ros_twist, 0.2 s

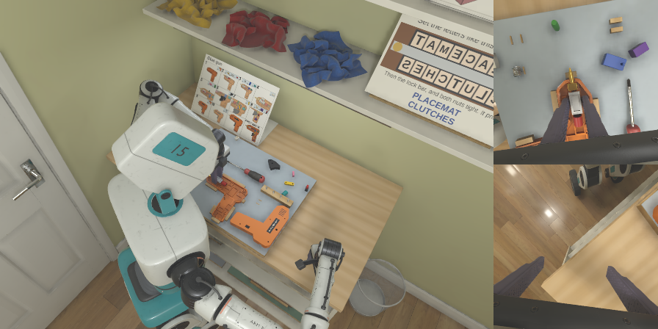R 439 -331 87, 0 0 -100, 42 91 0, 128. L 361 254 46, 0 0 -100, 91 42 0, 27. Base. Camera -38 -570 1342, 34 51 -79, 86 -51 4

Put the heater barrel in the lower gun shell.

right_twist: {linear: {x: 0.000, y: 0.000, z: 0.000}, angular: {x: 0.00, y: 0.00, z: 0.00}}
right_gripper: {position: 0.128}
left_twist: {linear: {x: 0.001, y: 0.004, z: 0.059}, angular: {x: 0.00, y: 0.00, z: 0.04}}
left_gripper: {position: 0.027}
cmd_vel: {linear: {x: 0.000, y: 0.000}, angular: {z: 0.00}}
